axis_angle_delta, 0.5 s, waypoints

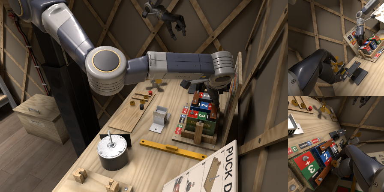R 591 0 134, 28 11 -95, -35 94 1, 12, tips 15 28 125, 15 66 126, 7 43 74, -10 41 66, -22 39 60. L 364 346 260, 48 -21 -85, -78 35 -52, 31, tips 15 -15 125, 15 -78 125, 6 -43 74, -10 -41 66, -22 -39 59. Base. Camera 579 -625 574, -34 75 -57, 92 38 -5

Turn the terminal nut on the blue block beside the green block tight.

right position: 0.0 0.0 -0.1; rotation: 0.00 -0.08 -1.00 4.9; gripper: 0.0; thumb: 0.2 1.5 -0.4; index: 0.2 -1.6 -0.4; middle: 0.0 0.0 -0.3; ring: 0.0 0.0 -0.3; little: 0.1 0.1 -0.2
left position: 0.0 0.0 0.0; rotation: 0.99 -0.02 -0.16 0.1; gripper: 3.0; thumb: 0.0 0.1 0.0; index: 0.0 0.0 0.0; middle: 0.0 -0.1 -0.1; ring: 0.0 0.0 -0.1; little: 0.0 0.0 -0.1
base: -0.1 -0.1 0.0
